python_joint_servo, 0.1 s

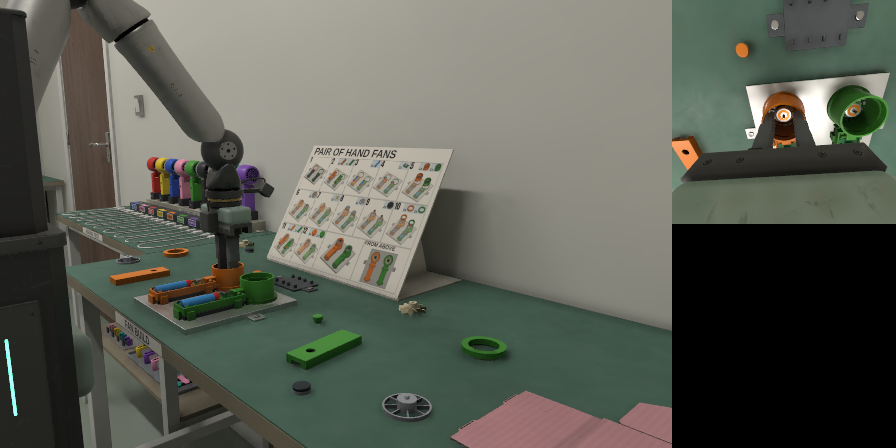R joints 70 20 -22 126 13 36 -11, 43 -398 45, 0 0 -100, -100 0 0, 26. Torso joints 425. Base. Camera -834 82 304, 75 -64 -18, -65 -76 -1
arm.servo_j([1.221, 0.357, -0.389, 2.197, 0.227, 0.620, -0.198])
arm.gripper.move(0.026)
torso.move(0.425)
base.move(0.000, 0.000, 0.000)

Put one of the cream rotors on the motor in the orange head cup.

arm.servo_j([1.179, 0.295, -0.419, 2.161, 0.178, 0.715, -0.141])
